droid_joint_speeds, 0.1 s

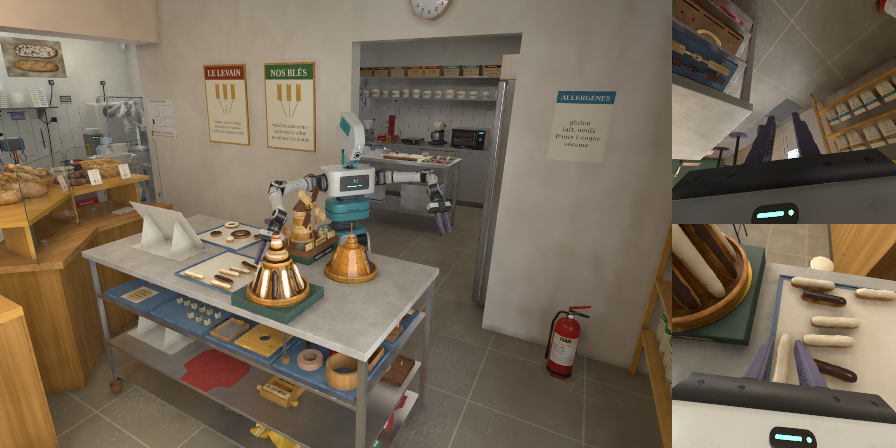R joints 102 65 -120 59 -109 53 61, 570 -713 69, 35 -50 -79, -83 -56 0, 38. L joints 100 48 -100 81 -104 54 -146, 694 299 142, 63 -7 -78, 10 99 0, 31. Torso joints 375. Base. Camera 2402 -1109 891, -87 38 -32, 40 92 1

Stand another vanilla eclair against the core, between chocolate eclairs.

[0.13, 0.14, -0.04, 0.42, -0.28, 0.23, 0.42, 0.70, 0.00, 0.00, 0.00, 0.01, 0.00, 0.00, 0.00, 0.76, 0.000, 0.000, 0.000, 0.00]
